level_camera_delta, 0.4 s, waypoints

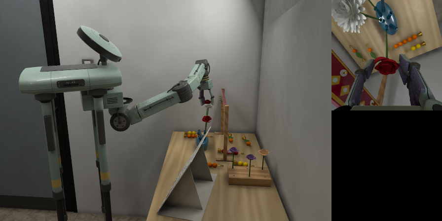R 262 537 1958, 16 99 -2, -79 14 59, 58. Base. Camera 802, -1 29 96, 100 2 0

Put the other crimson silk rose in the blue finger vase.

R497523490500500500490 B500500500
